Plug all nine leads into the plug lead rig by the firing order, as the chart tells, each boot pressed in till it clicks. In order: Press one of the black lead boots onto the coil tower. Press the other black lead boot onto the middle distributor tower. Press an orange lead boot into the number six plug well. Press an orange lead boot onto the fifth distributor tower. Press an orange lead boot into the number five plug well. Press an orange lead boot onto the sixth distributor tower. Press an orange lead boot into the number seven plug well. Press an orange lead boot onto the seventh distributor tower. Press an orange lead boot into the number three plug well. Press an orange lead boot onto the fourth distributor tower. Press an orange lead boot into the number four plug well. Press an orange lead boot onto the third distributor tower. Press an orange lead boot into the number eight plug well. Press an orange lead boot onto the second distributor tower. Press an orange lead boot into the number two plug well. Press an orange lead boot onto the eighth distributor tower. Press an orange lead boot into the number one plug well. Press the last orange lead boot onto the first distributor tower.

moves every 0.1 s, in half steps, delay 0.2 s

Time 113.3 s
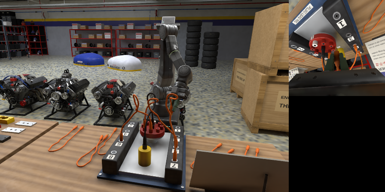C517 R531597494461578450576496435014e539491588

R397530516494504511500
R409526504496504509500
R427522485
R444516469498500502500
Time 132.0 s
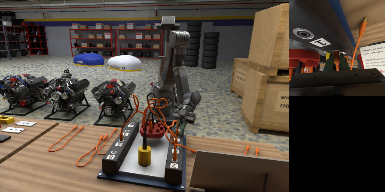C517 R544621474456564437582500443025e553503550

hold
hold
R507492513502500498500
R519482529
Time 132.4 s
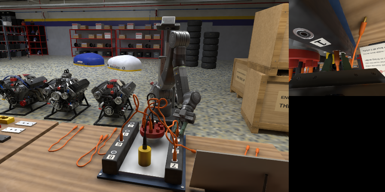C517 R544620475456564437582500443025e552503550

R531468547503500497500
R537462557508502498500
R540470561517504494500
R537486555527506490500
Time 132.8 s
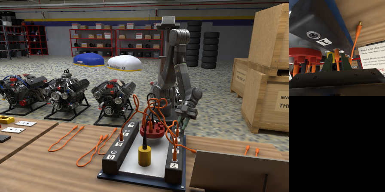C517 R550614483457567439582500443025e554498562

R522496534521506491500
hold
R500500500
hold
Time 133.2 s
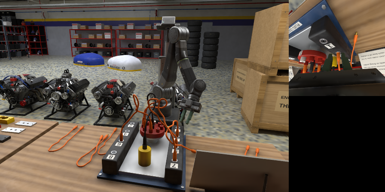C517 R555613491459576450580504440025e555496569

hold
hold
R506506499505504497503
R515514495511508494507
R528524488520514489500
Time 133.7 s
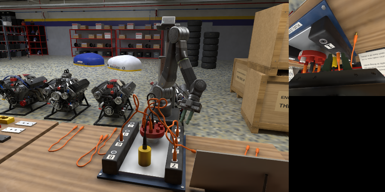C517 R555613491459577450580504440025e555496569

R537532480529522483500
R534538468535526480500
R526540460538526479500
R518540453540528479500
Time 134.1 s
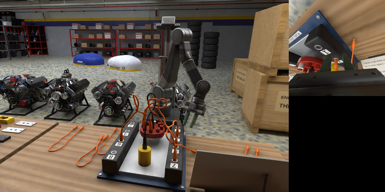C517 R562619487462587470572507431032e562501559

R513538448540528477500
R513536446538528477500
R511536446537526480500
R506536454533524481500
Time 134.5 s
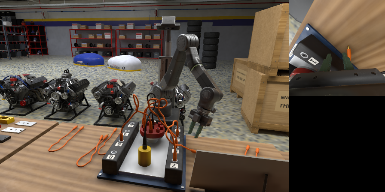C517 R566628476474597504559519421032e565513539

R500536461527520484500
R491538477516512490500
R484538491509506494500
R484528499
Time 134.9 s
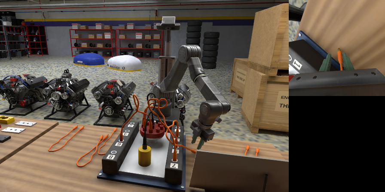C517 R567636466489595530549531418032e563526522

R488518501500502500500
R495508503
R497502503
hold
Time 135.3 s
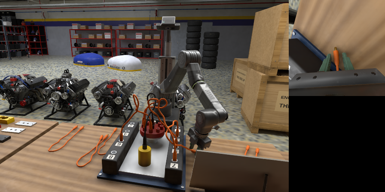C517 R565642466492594533547533418032e562529519

hold
R498498502500500500468
hold
hold
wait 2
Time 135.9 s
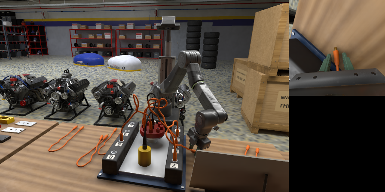C517 R564642466491594533547533418022e562529519

hold
R500496502498500500500
R507480503496498501500
R511458504493496504500
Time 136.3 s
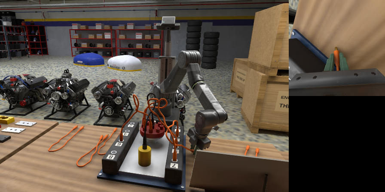C517 R565642466491594532547533418014e562529519

R507436513487492507500
R501422524480490513500
R483416536473486516500
R469416546468482521500
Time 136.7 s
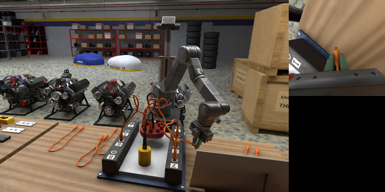C517 R566630468485596522550527418014e563519530

R460418550466480522500
R456420553464480522500
R454420553464482522500
R454422551464482524500
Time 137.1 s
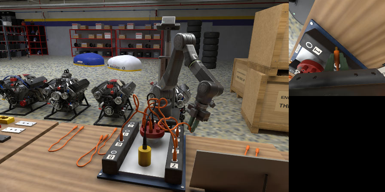C517 R558612478468595494558515420014e558502554

R446436543464482524500
R435458531466482522500
R417490512469484519500
R405516494473486516500
